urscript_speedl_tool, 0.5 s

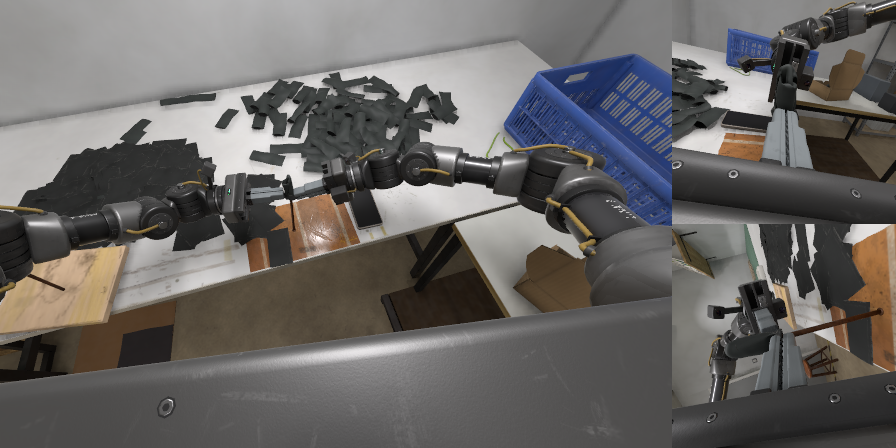R -86 519 396, -96 26 -12, 26 96 3, 2. L -135 513 390, 99 0 13, 13 -1 -99, 1. Base. Camera 664, 0 86 51, 100 0 0

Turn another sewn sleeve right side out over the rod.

speedl(in_tool([-0.006, 0.051, 0.020, 0.01, 0.00, -0.01]), a=5) # right
rq_move(255) # right
speedl(in_tool([-0.054, 0.007, -0.006, 0.00, 0.01, 0.01]), a=5) # left
rq_move(255) # left
set_base([0.000, 0.000, 0.000])
